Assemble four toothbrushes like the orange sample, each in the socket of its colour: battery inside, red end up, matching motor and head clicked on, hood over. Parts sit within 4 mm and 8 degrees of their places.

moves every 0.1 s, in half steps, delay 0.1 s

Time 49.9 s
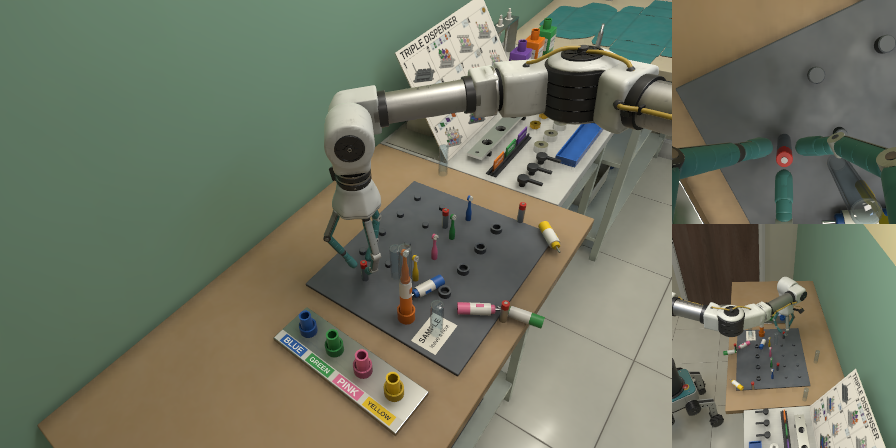C542 R493673415500600500600500493021t500483699i515509699m485509699e582593423

Rt500504500i496498500m504498500
R500494496t500503499i495497498m505497498
R493478489t500514495i481489492m518489492
R480458476t500521491i473484486m527484486
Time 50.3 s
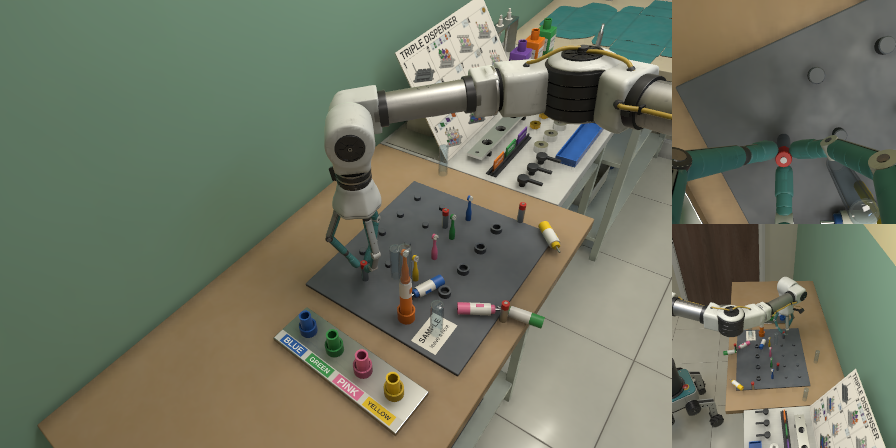C542 R493672415500600500600500494012t500487699i510506699m490506699e582592423

R455440449t500523491i471484486m528484486
R432434421t500523490i471484485m529484485
R412434401i470483484m530483484
R404438392502502498500t500522491m529482485
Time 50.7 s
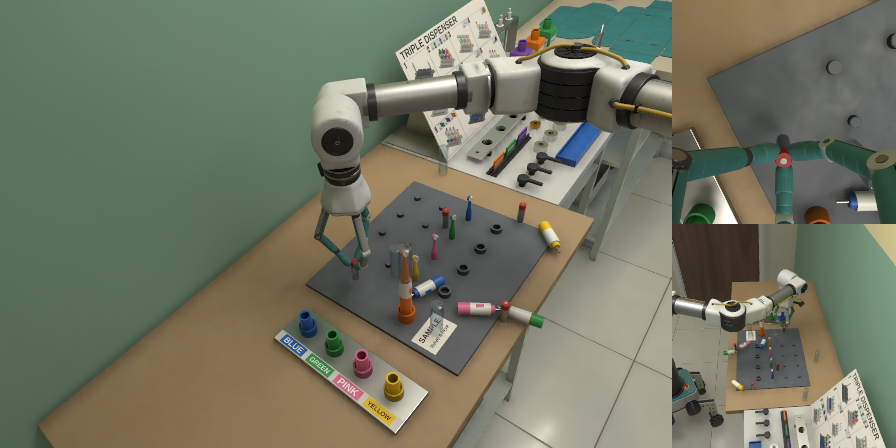C542 R487665409500600500600500494007t500490698i508505698m491505698e576590420

R408448398t500523491i469482484m531481484
R419460407t500524490i468481483m532481483
R437482427t500523490
R455500447i469481483m531481483
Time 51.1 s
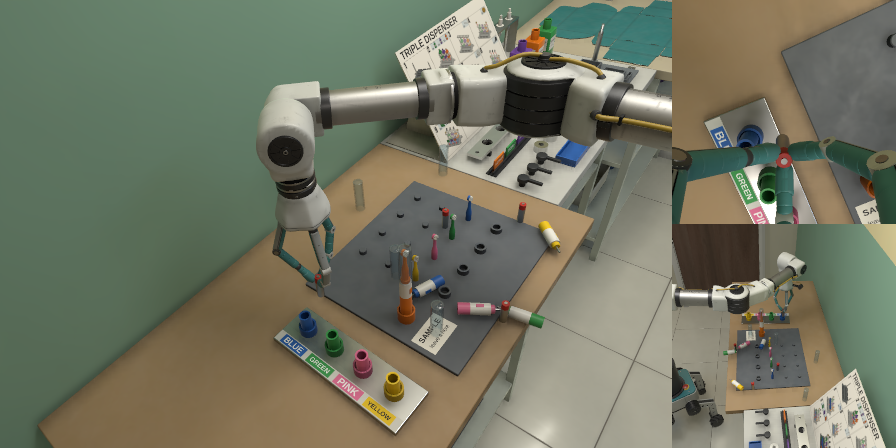C542 R472656392501600500600499493007t500490697i508505698m491506698e560586405

R477506470
R491504487
hold
R502498498500500502500i468481482m532481483
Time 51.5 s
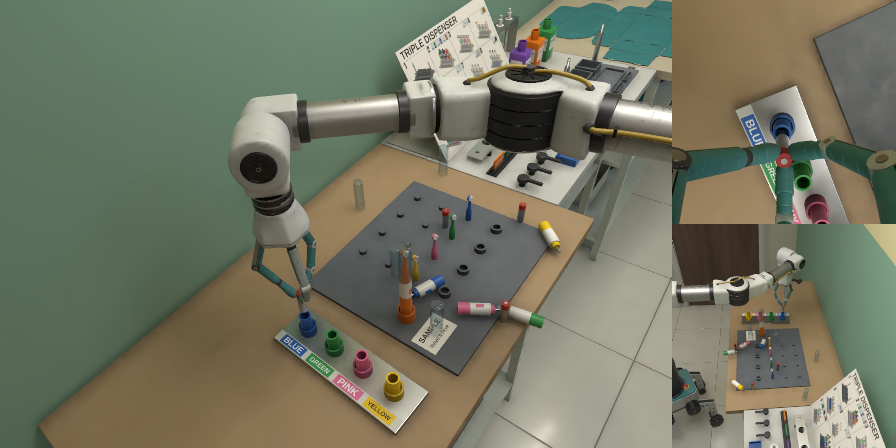C542 R466657386501600501600499493007t500490697i509505698m491505698e554586398

hold
hold
R500512498500500496500
R498528498499500494500
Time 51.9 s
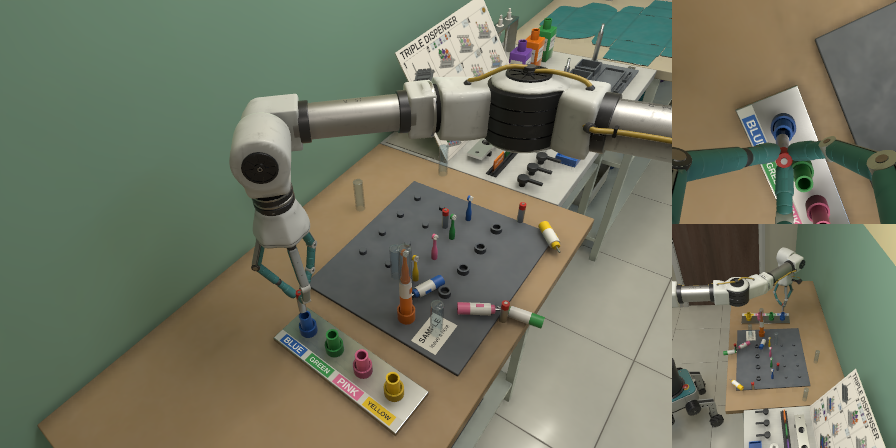C542 R466657386500600500600500493007t500490697i508505698m491505698e555586399

R496544498
R498550496500500496500
R502554498
R504552496
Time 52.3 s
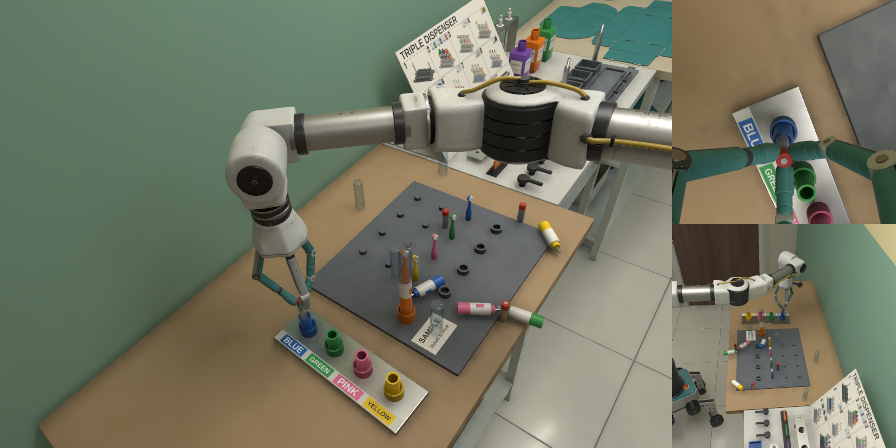C542 R465663386504600500600496493007t500490697i508505698m491505698e552588395

R502538496
R500518498
R502504498
hold
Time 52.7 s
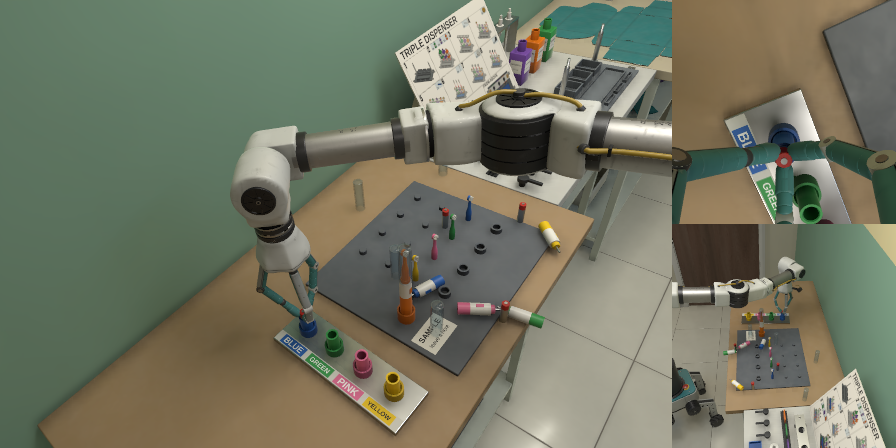C542 R465670386504600500600496493007t500490697i508505698m491505698e552592394

hold
Rt500518493i475485488m525485488
R502500498500498500500t500506498i491495497m509495497
R502500498500496500500t500499500i501500500m499500500
Rt500499500i501501500m499501500
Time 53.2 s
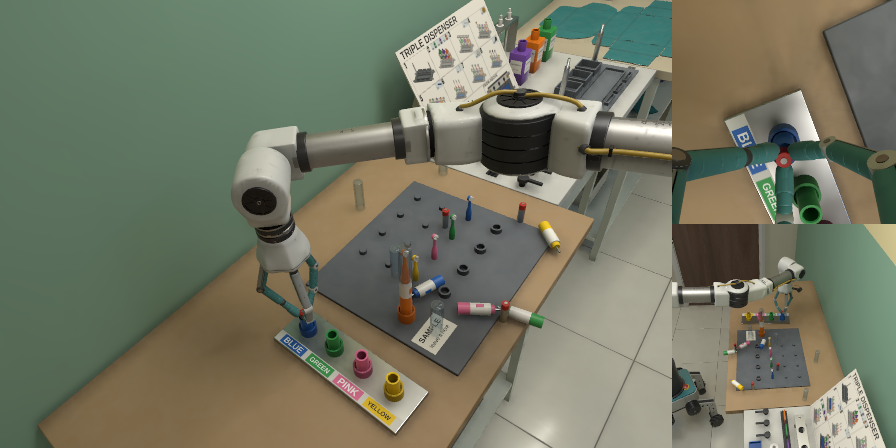C542 R465670386504600500600496494009t500489698i509505699m491506698e552592394

Rt500499500i501501500m499501500
R504496498t500498500i502501500m499501500
R509478507500498500500t500496500i504502501m497502500
R518458524500496500500i504502500
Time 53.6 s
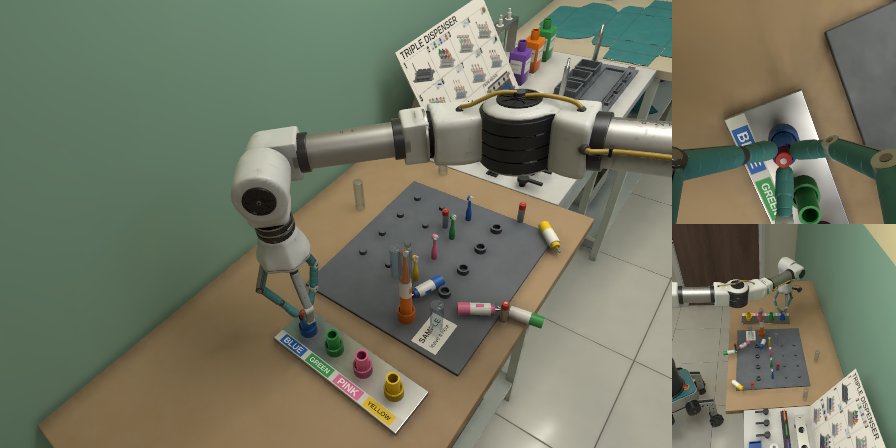C542 R466670386504600500600496495014t500486698i511507698m489507699e552592394

R540452560498490502500i504502500m496502500
R563464597498484502500t500498501i503502500
R584478623498478502500t500498502m498501501
R595488632500476502500t500498501i502501501m498501501
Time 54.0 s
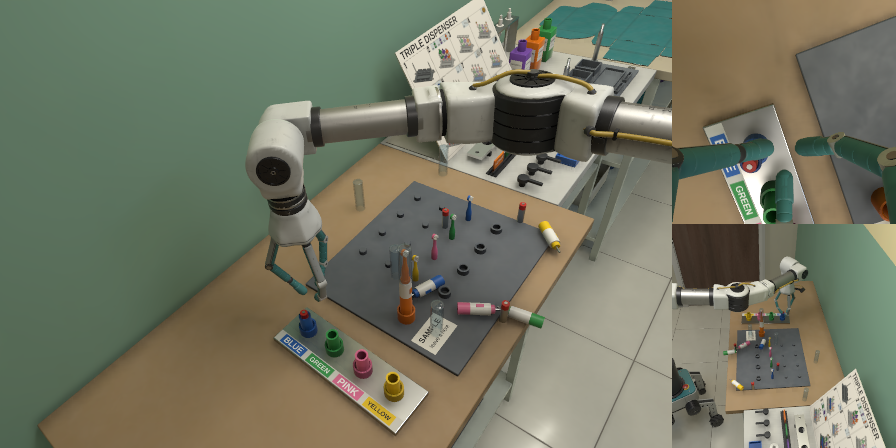C542 R472664397503600500600497501023t500483699i516509699m485509699e558589402

R606492627500476502500
R613492620500476502500t500499500
R621492613500478502500
R626492607500478500500
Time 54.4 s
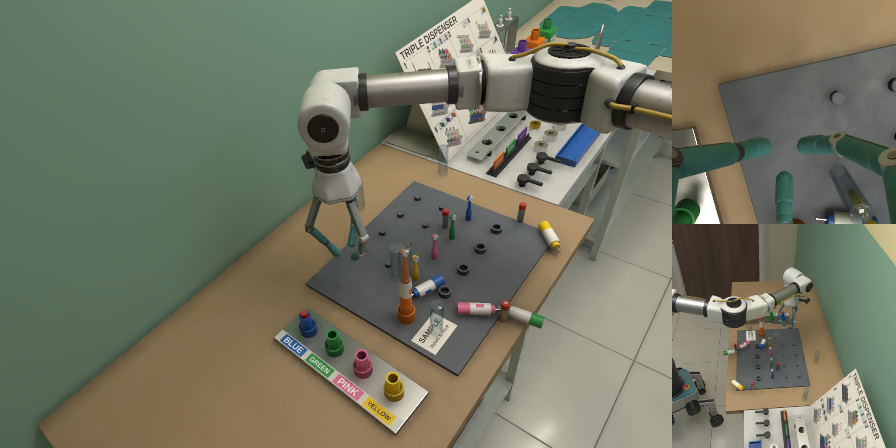C542 R489663419502600500599498515026t500481699i517510700m483510700e575589419

R633492600500478500500
R637492592498476500500
R644494583498476502500
R647494573500476502500
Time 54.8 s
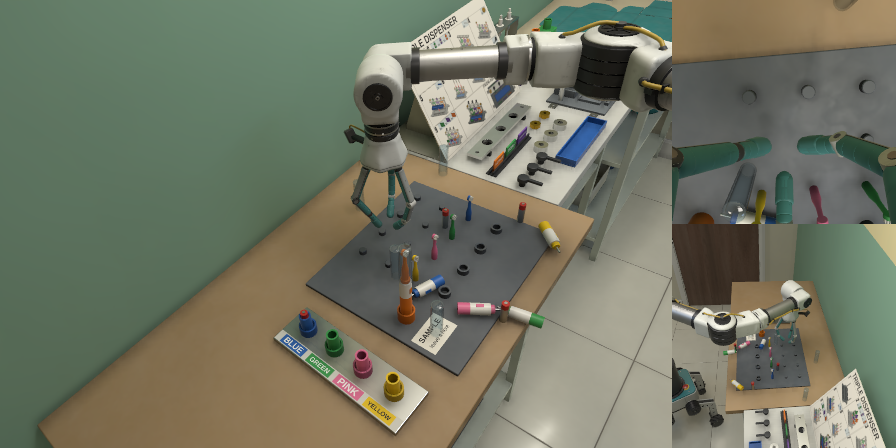C542 R510663436501600500596499528026t500481699i517510700m483510700e596588431

R641498560500478502500
R626506549500480500500
R595518534500486500500
R564526523500490500500
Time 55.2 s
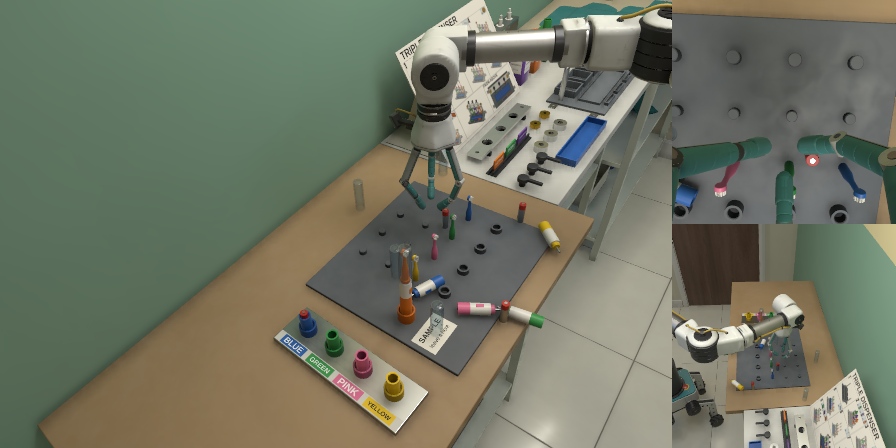C542 R532663447499600500592501540026t500481699i517510700m483510700e620587437

R535522510500494498500
hold
hold
hold
